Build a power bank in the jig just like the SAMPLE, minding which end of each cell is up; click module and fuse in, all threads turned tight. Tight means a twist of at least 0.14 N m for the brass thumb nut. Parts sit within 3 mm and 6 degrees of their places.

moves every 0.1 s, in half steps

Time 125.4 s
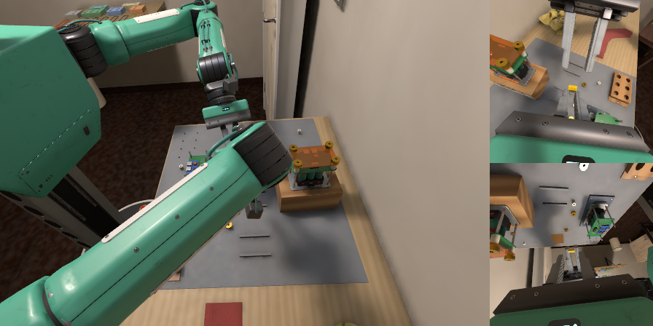C548 R489597344479572566404497473029e431559244 L487605351519571432404500474012e459565480

R490524529488500510500
R488526530488500510500
R491520523492500506500
R493514513
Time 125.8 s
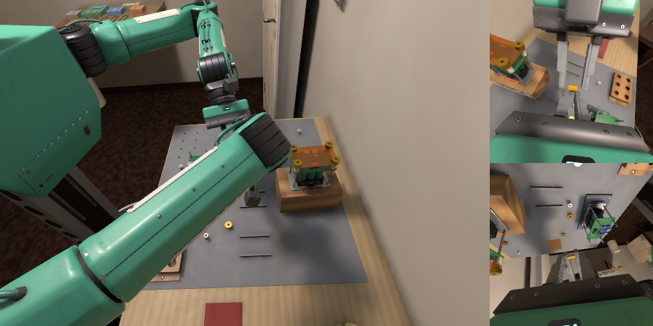C548 R488603350475575561404489473029e435558251 L487605351519571432404500474012e459565480

R495506504
hold
R497498500500500500471
R497498500
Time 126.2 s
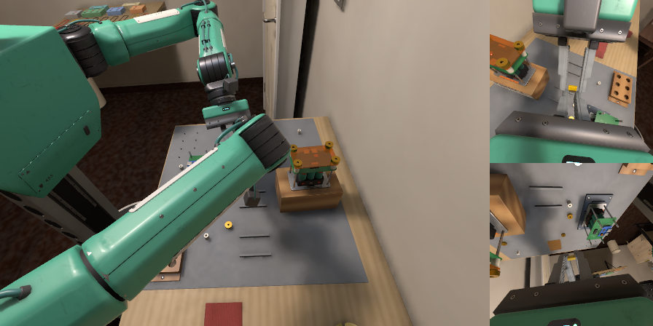C548 R487603350475575561404489473015e435559251 L487605351519571432404500474012e459565480

hold
hold
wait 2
L497498500500500500511
hold
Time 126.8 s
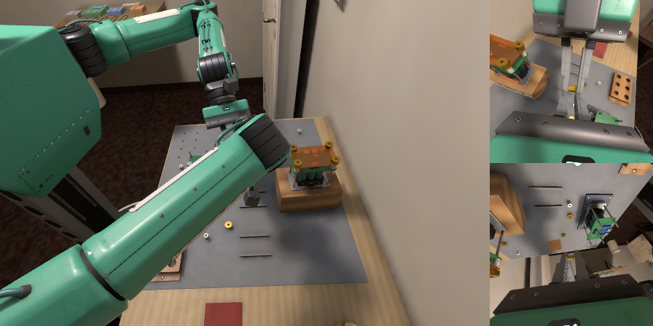C548 R488603350475575561404489473015e435559251 L487605351519571432404500474022e459565480

hold
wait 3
R498492494499498498500 L497490505
R499482486496492498500 L492476519
R486476489491480495500 L499468540506500501500
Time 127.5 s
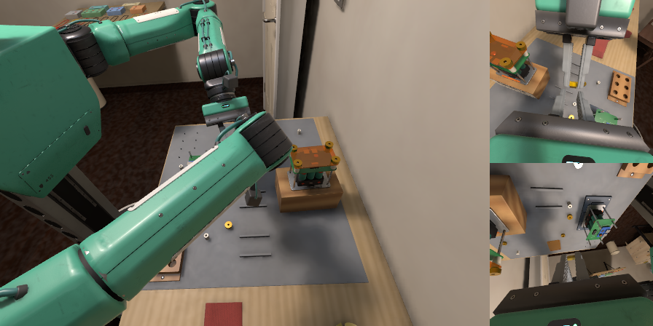C548 R488602349474576559405490471015e435557251 L487603353519571432404500474023e457565482

R462480500484464490500 L518470563513500503500
R449492510479454486500 L542480577518502506500
R449500516477452485500 L561496582522502508500
R451508519480452482500 L572508578526502507503e498486501
